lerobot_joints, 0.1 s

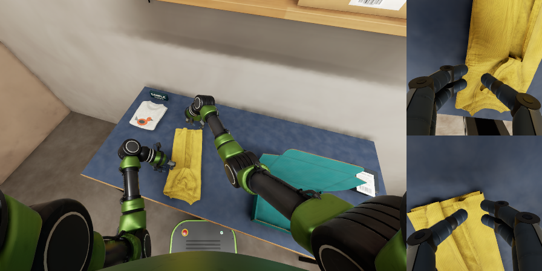R joints -22 34 58 26 -67 117, 667 37 87, 12 -13 -98, -22 -97 10, 18, tips 0 -18 145, 12 17 147, -12 17 146. L joints 13 -7 106 54 -106 91, 412 181 70, 0 -22 -98, 2 -98 22, 18, tips 0 18 146, 12 -17 147, -12 -17 147. Torso joints 689. Base. Head 0 58. Camera 103 1 880, 53 0 -85, 0 -100 0
{"right_j1.pos": -21.9, "right_j2.pos": 33.9, "right_j3.pos": 58.2, "right_j4.pos": 25.6, "right_j5.pos": -67.2, "right_j6.pos": 116.7, "right_grip.pos": 14, "right_thumb_x.pos": 0.0, "right_thumb_y.pos": -17.9, "right_thumb_z.pos": 145.1, "right_index_x.pos": 11.5, "right_index_y.pos": 17.1, "right_index_z.pos": 146.6, "right_middle_x.pos": -11.5, "right_middle_y.pos": 16.6, "right_middle_z.pos": 146.5, "left_j1.pos": 13.1, "left_j2.pos": -6.7, "left_j3.pos": 106.3, "left_j4.pos": 53.6, "left_j5.pos": -105.6, "left_j6.pos": 90.6, "left_grip.pos": 15, "left_thumb_x.pos": 0.0, "left_thumb_y.pos": 18.3, "left_thumb_z.pos": 145.8, "left_index_x.pos": 11.5, "left_index_y.pos": -17.2, "left_index_z.pos": 146.8, "left_middle_x.pos": -11.5, "left_middle_y.pos": -17.1, "left_middle_z.pos": 146.7, "t1.pos": 688.7, "forward.pos": 0.0, "left.pos": 0.0, "turn_left.pos": 0.0, "pan.pos": 0.1, "tilt.pos": 58.0}

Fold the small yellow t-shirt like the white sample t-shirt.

{"right_j1.pos": -21.9, "right_j2.pos": 33.9, "right_j3.pos": 58.2, "right_j4.pos": 25.7, "right_j5.pos": -67.2, "right_j6.pos": 116.7, "right_grip.pos": 14, "right_thumb_x.pos": 0.0, "right_thumb_y.pos": -18.0, "right_thumb_z.pos": 145.1, "right_index_x.pos": 11.5, "right_index_y.pos": 17.0, "right_index_z.pos": 146.7, "right_middle_x.pos": -11.5, "right_middle_y.pos": 16.5, "right_middle_z.pos": 146.5, "left_j1.pos": 10.6, "left_j2.pos": -5.8, "left_j3.pos": 109.1, "left_j4.pos": 50.2, "left_j5.pos": -105.2, "left_j6.pos": 94.9, "left_grip.pos": 14, "left_thumb_x.pos": 0.0, "left_thumb_y.pos": 18.2, "left_thumb_z.pos": 145.9, "left_index_x.pos": 11.5, "left_index_y.pos": -17.1, "left_index_z.pos": 146.9, "left_middle_x.pos": -11.5, "left_middle_y.pos": -16.9, "left_middle_z.pos": 146.6, "t1.pos": 688.6, "forward.pos": 0.0, "left.pos": 0.0, "turn_left.pos": 0.0, "pan.pos": 0.1, "tilt.pos": 58.0}
